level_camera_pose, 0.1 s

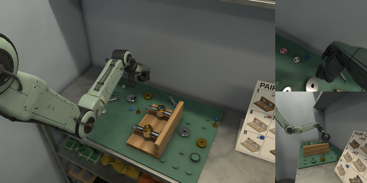R -23 775 932, 0 100 -1, 63 1 78, 12, tips 22 35 129, 23 78 131, 8 52 89, -14 48 80. Base. Camera 841, -2 66 75, 100 3 0
R494694483500600499563501578012t500500500i500500500m500500500r500500500 B500500500

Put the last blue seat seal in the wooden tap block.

R490697490500600500563500578011
